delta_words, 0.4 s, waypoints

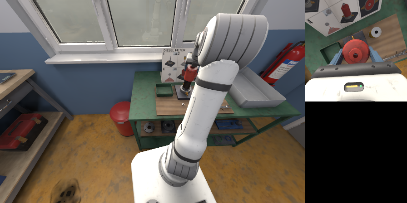R 278 401 644, 10 94 31, 96 0 -29, 76. Camera 640, 0 76 65, 100 0 0

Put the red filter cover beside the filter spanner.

R right 50 up 20 near 30 cw 6 close 10
